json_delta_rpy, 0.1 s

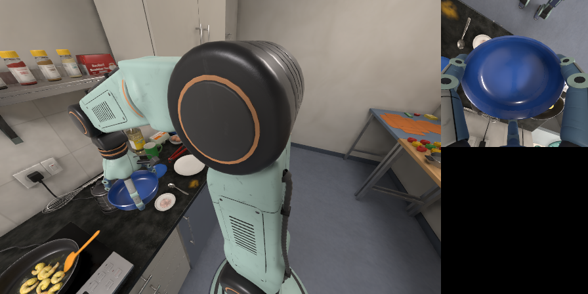R 388 -28 282, 1 1 -100, -1 100 1, 133, tips 0 -80 146, 64 32 147, -64 32 147. Base. Head -65 36. Camera 8 130 669, 35 -73 -58, -90 -43 0

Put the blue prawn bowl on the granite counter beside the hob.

{"arm": {"grip": 0.83}, "base": {"forward": 0.5, "left": -6.1, "turn_left": 0.0}}
